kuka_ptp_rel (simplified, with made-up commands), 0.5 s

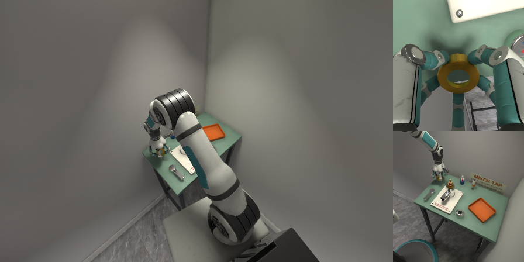R joints -13 46 95 0 40 -119, 612 130 85, -1 0 -100, -66 75 1, 53, tips 0 -34 147, 32 -10 147, 20 28 147, -21 28 146, -33 -11 147. Torso joints 982. Base. Head -26 47. Camera 15 153 887, 61 -30 -74, -44 -90 0

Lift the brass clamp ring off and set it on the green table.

PTP_REL {A1 -0.20, A2 7.58, A3 -2.58, A4 -0.81, A5 -4.97, A6 3.29}
GRIP(37.8)
